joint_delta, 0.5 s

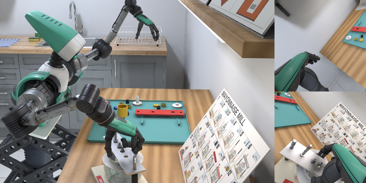R joints 141 86 -96 66 106 -91 -40, 486 -589 129, -2 2 -100, 91 41 -1, 66, tips 15 6 124, 24 87 125, 6 87 125, -10 40 66, -21 39 59. L joints 118 58 -40 76 82 -112 -3, 529 395 293, 0 1 -100, -94 34 1, 96, tips 15 12 123, 21 -106 124, 4 -106 125, -13 -107 122, -28 -104 102. Torso joints 119. Base. Camera 575 -1439 640, -5 94 -35, 100 5 0

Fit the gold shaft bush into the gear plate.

R506487511485494483503500t500499500i500500500m500501500r500500500l500500500
